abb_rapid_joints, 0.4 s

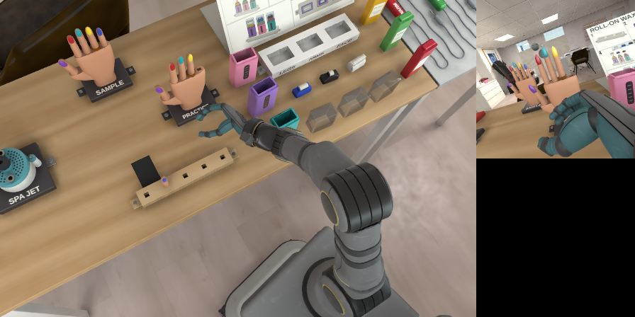R joints 12 19 -10 129 -52 -49 103, 536 -31 119, 51 75 -43, 83 -56 0, 30, tips 12 18 105, 18 60 105, 3 61 105. Torso joints 495. Base. Camera 177 239 1061, 24 -27 -93, -69 -73 3
MoveAbsJ [11.9,19.3,-10.4,128.7,-51.8,-49.0,103.1], vmax, fine, tool0;
g_MoveTo 30.1;
Set_thumb [12.4,17.6,104.5];
Set_index [17.5,59.7,105.3];
Set_middle [3.5,61.0,105.3];
Set_torso [495.5];
Set_base [0.0,0.0,0.0];

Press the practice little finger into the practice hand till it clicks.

MoveAbsJ [-0.3,14.0,-4.7,139.6,-27.0,-41.4,83.6], vmax, fine, tool0;
g_MoveTo 24.6;
Set_thumb [13.0,21.2,104.0];
Set_index [17.5,57.2,104.8];
Set_middle [3.5,58.3,104.7];
Set_base [-0.1,0.0,0.0];
